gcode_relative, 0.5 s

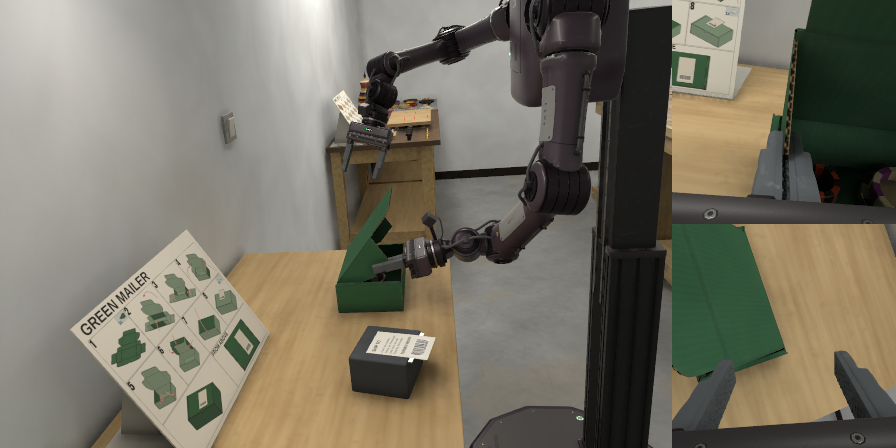R 509 -126 285, 31 35 -88, 95 -22 24, 77. L 454 103 110, 98 5 -21, 6 -100 3, 2. Base. Camera 301 1274 639, 19 -92 -33, -98 -16 -11

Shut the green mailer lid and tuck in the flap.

T1 G91 G1 X-6.7 Y113.9 Z-11.6 A-7.5 B1.9 C10.5 S77.1
T2 G91 G1 X0.2 Y0.4 Z-0.2 A0.0 B0.0 C0.0 S0.0
